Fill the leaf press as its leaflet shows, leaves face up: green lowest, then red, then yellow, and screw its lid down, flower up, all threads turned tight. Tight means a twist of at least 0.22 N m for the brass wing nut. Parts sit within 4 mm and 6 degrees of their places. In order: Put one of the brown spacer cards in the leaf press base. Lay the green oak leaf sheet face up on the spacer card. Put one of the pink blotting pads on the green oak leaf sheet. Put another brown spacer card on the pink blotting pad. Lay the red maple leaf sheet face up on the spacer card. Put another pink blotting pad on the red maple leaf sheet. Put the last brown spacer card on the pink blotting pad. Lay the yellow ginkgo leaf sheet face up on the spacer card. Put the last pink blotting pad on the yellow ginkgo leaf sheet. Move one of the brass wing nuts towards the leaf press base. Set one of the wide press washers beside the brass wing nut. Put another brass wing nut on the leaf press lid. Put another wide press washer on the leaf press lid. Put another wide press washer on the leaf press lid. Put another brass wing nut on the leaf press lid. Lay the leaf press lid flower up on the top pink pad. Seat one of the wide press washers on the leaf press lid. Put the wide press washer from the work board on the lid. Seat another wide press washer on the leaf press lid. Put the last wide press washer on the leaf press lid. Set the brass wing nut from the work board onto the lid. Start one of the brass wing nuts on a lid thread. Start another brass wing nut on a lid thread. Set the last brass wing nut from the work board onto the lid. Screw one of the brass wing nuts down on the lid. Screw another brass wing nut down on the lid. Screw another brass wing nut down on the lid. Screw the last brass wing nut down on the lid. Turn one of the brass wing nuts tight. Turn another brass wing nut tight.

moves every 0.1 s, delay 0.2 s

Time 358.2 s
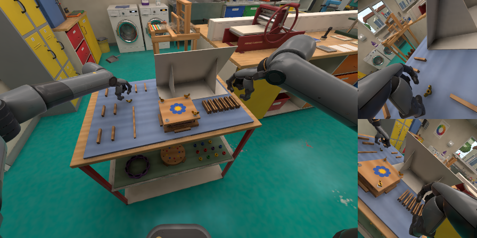C547 R558586359500600500461500592017t517523608i526570609m506544574r487540566e619561267 L420620404500600500476500403015t517476608i526432609m506456574r487460567e398553295 E500547

hold
L505508498
L510516496
L509519496
L504517498
L501515499
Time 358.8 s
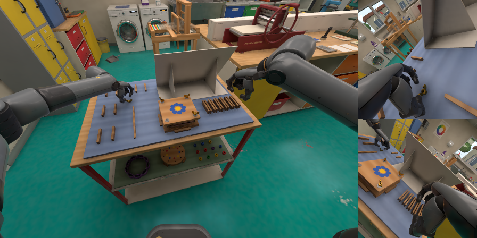C547 R558586359500600500461500592017t517523608i526570609m506544574r487540566e619561267 L423624403500600500476500403015t517476608i526432609m506456574r487460567e398554295 E500547

L500512499
L500507499
Li500499500
hold
hold
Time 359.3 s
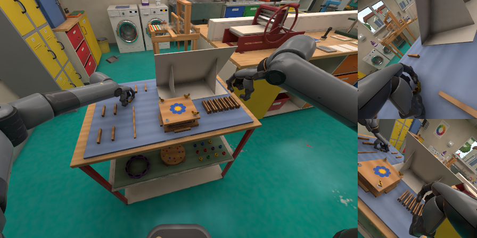C547 R558586359500600500461500592017t517523608i526570609m506544574r487540566e619561267 L423630403500600501476501403015t517476607i526431609m506456574r487460567e398557296 E500547

L500502499t500495500i500505500
L500501499
hold
L500501500i499505500
hold
Lt500498500i500505500
Lt500497500i500505500
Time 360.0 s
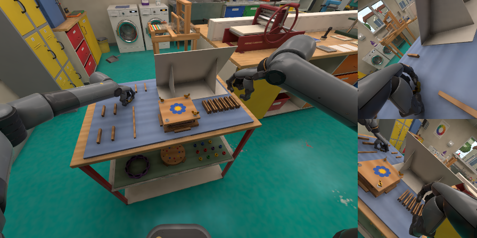C547 R558586359500600500461500592017t517523608i526570609m506544574r487540566e619561267 L423629403500600500476500403008t517472607i525437609m506456574r487460567e398557295 E500547

Li500505500
Lt500497500i500505500
Lt500501500i500501500
Lt501498499i500503498m500500499r500500499
Lt501494497i500506496m500500497r500500497
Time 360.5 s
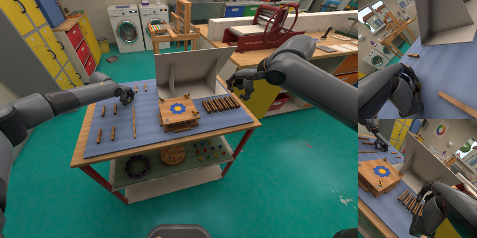C547 R558586359500600500461500592017t517523608i526570609m506544574r487540566e619561267 L423629403500600500476500403003t517469608i525443609m506456574r487460567e398557295 E500547

L500500500t501491496i499508495
L500496500t501492497i499506496m500500497r500500497
L501491500t502491497i500508496m500500497r500500497
L501486500m500500497r500500497
L502482498m500500497r500500497
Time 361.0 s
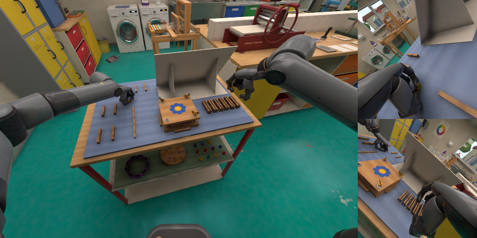C547 R558586359500600500461500592017t517523608i526570609m506544574r487540566e619561267 L423629403500600500476500403001t517468606i525444608m506456571r487460563e398557295 E500547

L512480489m500500497r500500497e491485493
L523481479
L533484471m500500497r500499498
L539487466
L541489464
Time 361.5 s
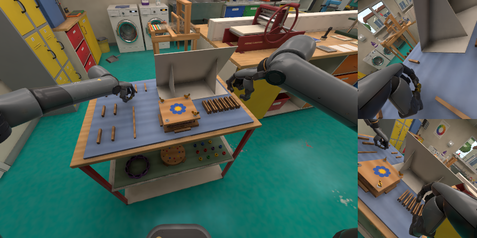C547 R558586359500600500461501592017t517523608i526570609m506544574r487540566e620561267 L429621398500600500476500403001t517467607i525444609m506456567r487460559e394551292 E500547

L540489464t502492497m500499498r500499499
L540489464e495492494
L541489464
L542488464
L541489464
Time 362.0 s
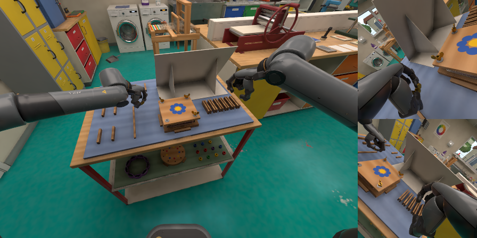C547 R558586359500600500461501592017t517523608i526570609m506544574r487540566e620561267 L450614380500600501476501403001t517467607i525444609m506455563r487458557e389548287 E500547

L541489464
L539489465
L534490469e509496509
L528492476e509497509
L516496486e507497506
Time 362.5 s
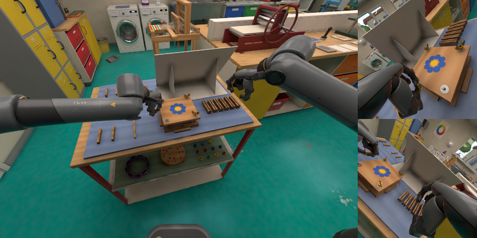C547 R558586359500600500461501592017t517523608i526570609m506544574r487540566e619561267 L473608360500600500476500403001t517467607i525444609m506455563r487458557e390547288 E500547

L507499494e504498503
Le502499501
hold
hold
hold
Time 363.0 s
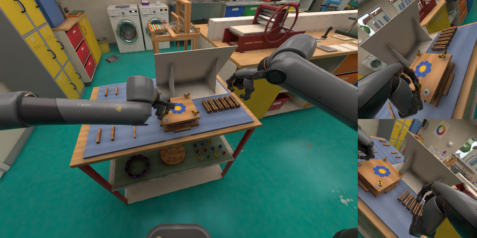C547 R558585359501600500461500592017t517523608i526570609m506544574r487540566e619560267 L481605353500600500476500403001t517467607i525444609m506455563r487458557e393545291 E500547

L502504500
L503509500501500500500
R500500500 L504511499
L504510500
L502508500
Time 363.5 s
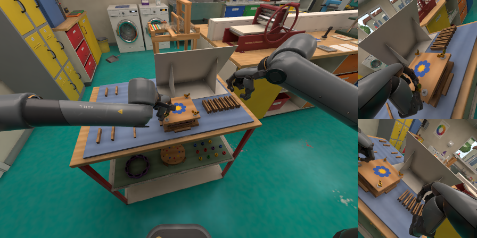C547 R558585359500600500461500592017t517523608i526570609m506544574r487540566e619560267 L482608353500600500476500403001t517467607i525444609m506455563r487458557e394546291 E500547

L500506500
L500504500
L500503500
L500502500
hold
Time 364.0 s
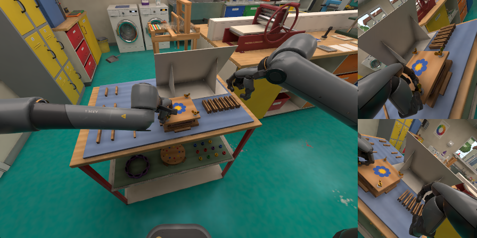C547 R558585359500600500461500592017t517523608i526570609m506544574r487540566e619560267 L483611353500600501476500403001t517467607i525444609m506455563r487458557e395548292 E500547

hold
hold
L500501500
L500502500500502500500
L500502500500509500500
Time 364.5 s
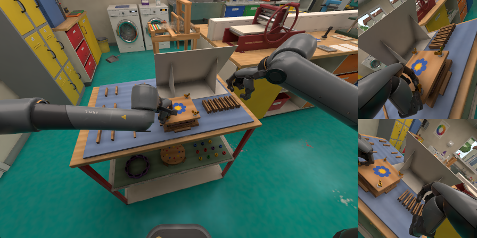C547 R558585359500600500461500592017t517523608i526570609m506544574r487540566e619560267 L483612353500600501476501403001t517468607i525444609m506455563r487458557e395549292 E500547

L500502500499515501500
L501502499499519501500
L501502499500520500500
L501502499500520500500
L501502499500520500500
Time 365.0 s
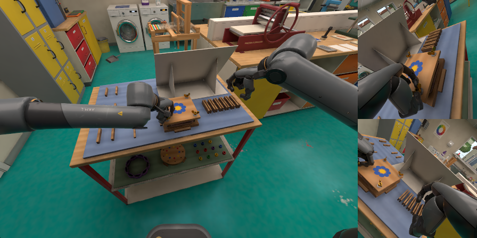C547 R558585359500600500461500592017t517523608i526570609m506544574r487540566e619560267 L483612354499600501454500411001t517468607i525444608m506455563r487458557e393548291 E500547

L501502499499520500500
L500502499499519500500e501489500
L500500499500512500500
L500499499
L500497499
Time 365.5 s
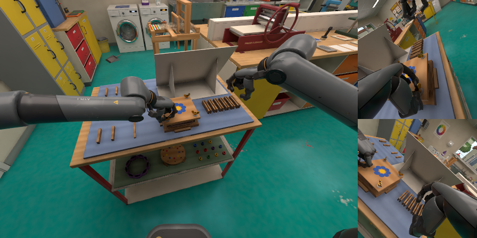C547 R558585359500600500461500592017t517523608i526570609m506544574r487540566e619561267 L483612354500600501427501432001t517468607i525444608m506455563r487458557e392544289 E500547

L500496499
L500496499
hold
hold
hold
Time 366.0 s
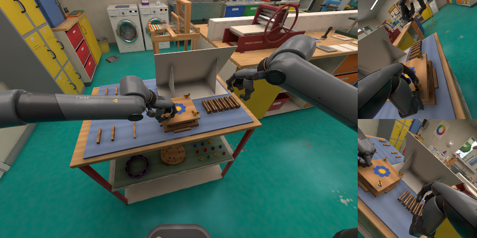C547 R558586359500600500461501592017t517523608i526570609m506544574r487540566e619561267 L483612353500600501426501433001t517467607i525444609m506455563r487458557e392543289 E500547

R485503505503498503500 Lt502494498i500507496r500499500
R470507511507495506500 Lt501498499i500503498r500499500
R459511516509494507500 Lt500501500i500499500r500501500
R453512518510493508500 L500498499t500502500r500501500
R450513519511493509500 L500495500t500502500i500498500
R452513519511493508500 L499491500t500503500i500497500
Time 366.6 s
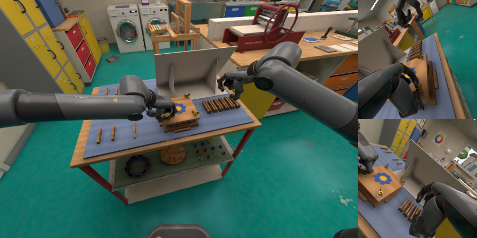C547 R547588364493600508456490589017t517523608i526570609m506544574r487540566e616567272 L483611354500600501426501433002t517468607i525443609m506455563r486457557e392543289 E500547

R458511517510494507500 L498485500500499500500t500506501i501492500m500501502r500500502
R468508513508495506500 L495481501500497501500t500510502i501489500m500500506r500501505
R480505508505497504500 L489481503500491501500t500507501m500499507r500501505
R492503503503499502500 L484484504500486500500t500503499m500500506r500501506
R498501501 L481487503500485500500t500500499m500500505r500501505
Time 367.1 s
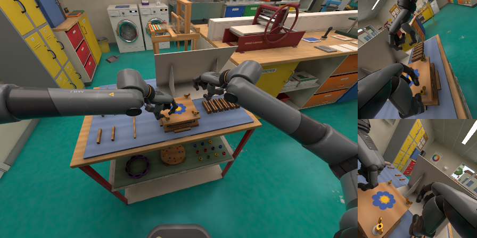C547 R523594374478595523449469580017t517523608i526570609m506544574r487540566e606580281 L483605354500600501427501432012t517474608i526435609m506456565r487459559e391540288 E500547

L482489503500486500500m500501504
L488493503500490500500m500500503r500500502
L495498502
L498500501500499500500m500500501
hold
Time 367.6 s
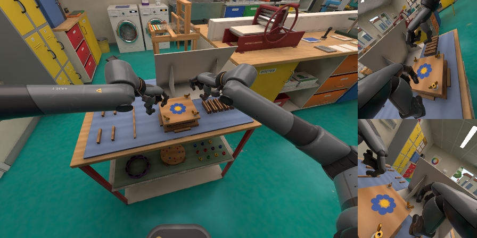C547 R521595375477594525448466579017t517523608i526570609m506544574r487540566e604581281 L474598356500600501446501416017t517477608i526430610m506456574r487460566e388538283 E500547

hold
hold
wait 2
Rt513507503i501507503m500500505r500500502
Rt535524501i503530509m500511531r500499516
Rt547543490i505554501m500553550r499526547
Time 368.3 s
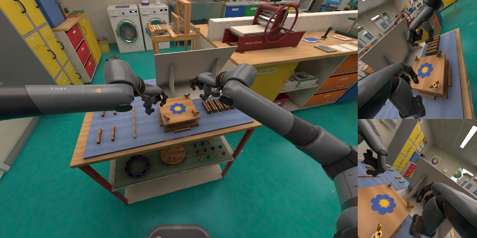C547 R521595375477594525448466579017t517523608i526570609m506544574r487540566e604581281 L473598356500600501446501416017t517477608i526430610m506456575r487460566e387538283 E500547

Rt536557474i506557487m500596528r494576545
Rt506559465i504537483m500595493r492597515
Rt491539475m500557476r493573486
Ri501506494m500512492
Rt495502500i499493507m500493506r499510491
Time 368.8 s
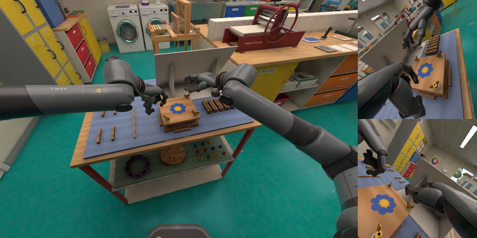C547 R521595375477594525448466579033t572583587i532634605m506632618r482609619e604581281 L474598356500600501446501416017t517477608i526430610m506456575r487460566e387538283 E500547

Rt497488508i496462524m500454520r502482512
Rt491473512i493429526m500413500r506435516
Rt479461509i492422513m500413468r508406484
Rt467455497m500446454r506427451
Rt474468495i498474496
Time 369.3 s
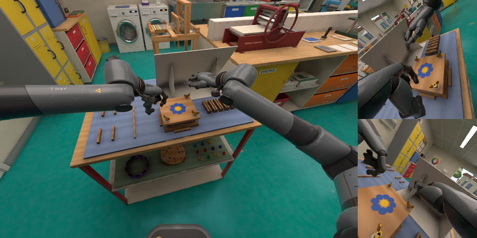C547 R521595375477594525448466579000t557590583i529602624m506598625r481613617e604581281 L474598356500600501446501416017t517477608i526430610m506456575r487460566e387538283 E500547

Rt485482496i499493498
Rt490493495i500504501m500499494r500499494
Rt499496494i501507503
Rt506498493i501507503
Ri501507503m500500499r500500499
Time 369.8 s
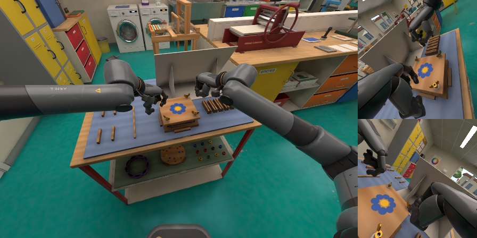C547 R521595375477594525448466579000t534548587i523537619m506544578r487540568e604581281 L474598356500600501446501416017t517477608i526430610m506456575r487460566e387538283 E500547

Ri501507502
Ri501507502
Ri501507502
Ri501507501
Ri501507501
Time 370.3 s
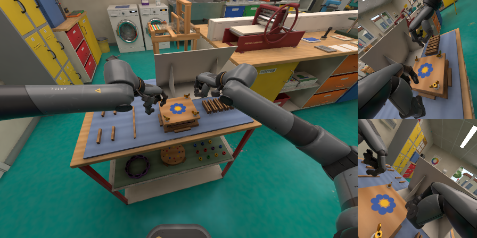C547 R521595375477594525448466579000t540546581i523545622m506544575r487540567e604581281 L473598356500600501446501416017t517477608i526430610m506456575r487460566e387538283 E500547

Ri501507501
Ri501507501
Ri501507500
Ri501508500
Ri501509501
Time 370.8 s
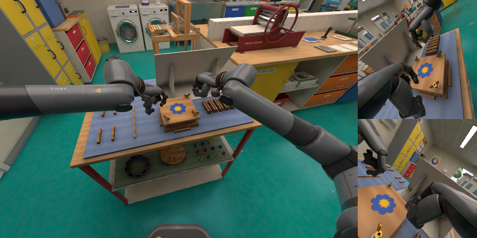C547 R521595375477594525448466579000t540546580i524556624m506544575r487540567e604581281 L473598356500600501446501416017t517477608i526430610m506456575r487460566e387538283 E500547

Ri501507501 Li500499500
Lt513493503i501490504m500500505r500500501
Lt535476501i503467507m500489531r500501515
Lt547457490i505443497m500446550r499474547
Lt537443475i506442483m500403527r494424546
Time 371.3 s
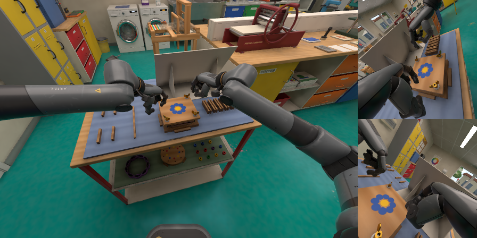C547 R521595375477594525448466579000t540546580i525567625m506544575r487540567e604581281 L474598356500600501446501416017t520476609i526428611m506456576r487460567e387538283 E500547

Lt507441465i504466485m500405493r492403516
Lt492461474i502485489r493422482
Lt487481487i500497497m500489492r497473486
Lt495498501i499510509m500508506r499494495
Lt496513509i496538525m500543520r502520512
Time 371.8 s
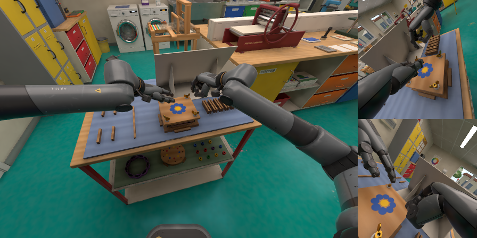C547 R521595375477594525448466579000t540546580i525568625m506544575r487540567e604581281 L474598356500600501446501416030t567403577i533361601m506352607r479367608e387538283 E500547

Lt490527513i493569526m500585502r506568511
Lt478539509i492577513m500589466r508592478
Lt467545497i495552501m500557454r505571454
Lt474532494i498525496m500518469r502529455
Lt485518496i499506498m500503490
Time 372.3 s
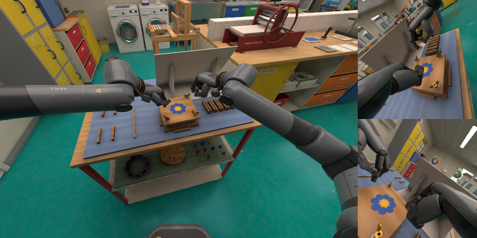C547 R521595375477594525448466579000t540546580i525568625m506544575r487540567e604581281 L473598356500600501446501416000t551423587i526425629m506439611r485431613e387538283 E500547

Lt491505495i500499500m500501494r500500492
Lt501502498i501493502m500500495
Lt507501499i501493501m500500497r500500499
Lt507501500
Lt507501499i501493501
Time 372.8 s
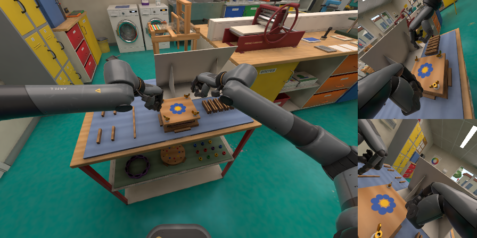C547 R521595375477594525448466579000t540546580i525568625m506544575r487540567e604581281 L473598356500600501446501416000t527455583i524451624m506457576r487460567e387538283 E500547

Lt507500499i501493501
Lt507500498i501493500
Li501493500
Li501493500
Li500495499
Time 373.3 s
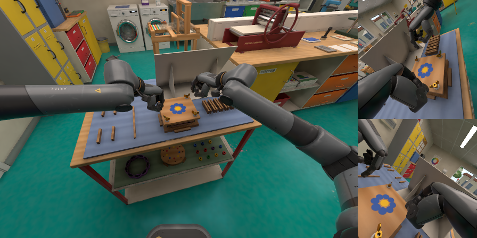C547 R521595375477594525448466579000t540546580i525568625m506544575r487540567e604581281 L473598356500600501446501416000t539456581i525439626m506456575r487460567e387538283 E500547

hold
hold
R488506497t487498500i498483500 L506505501t486500501i498517500
R475513495t485498500i498479499 L511509502t484500500i498521499
R466519494 L509508502
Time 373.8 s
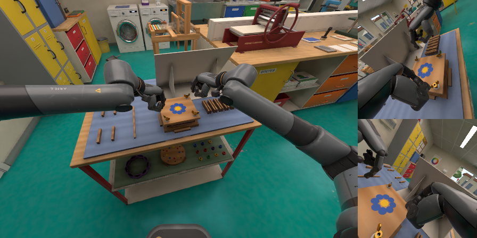C547 R521595375477594525448466579000t540546580i525568625m506544575r487540567e604581281 L474598356500600501446501416000t541456581i525432625m506456575r487460567e387538283 E500547

R463521494 L504503502
R469521493t497500500 Lt497500499
R478520494t499500500 Lt498500500i500502500
R489518497t499500500
R496515499t499500500 Li500501500
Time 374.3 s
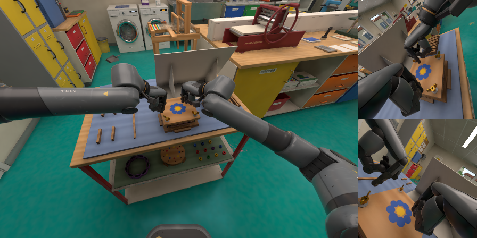C547 R505604372477594525448466579000t525544581i524548624m506544575r487540567e595590285 L477601357500600501446501416000t525456580i524453624m506456575r487460567e389540286 E500547

R499512500
R500510500
R501512500
R501515500 L500501500
R501516501
